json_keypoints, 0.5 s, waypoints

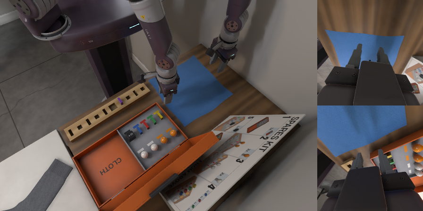R 377 76 82, 0 0 -100, 98 -18 0, 44. L 359 348 89, 0 0 -100, 100 -4 0, 44. Base. Camera 698 -140 710, -41 24 -88, 50 87 0
{"right": {"points": [376.7, 76.0, 201.7, 345.5, 81.7, 81.6, 408.3, 70.4, 81.7]}, "left": {"points": [358.9, 348.3, 209.5, 390.7, 346.3, 89.5, 327.1, 349.1, 89.5]}, "base": [0.0, 0.0, 0.000]}

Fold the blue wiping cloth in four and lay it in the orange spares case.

{"right": {"points": [366.4, 105.4, 203.8, 334.7, 105.2, 83.8, 398.4, 106.4, 83.8]}, "left": {"points": [357.0, 351.4, 204.3, 388.6, 352.8, 84.3, 325.0, 350.6, 84.3]}}
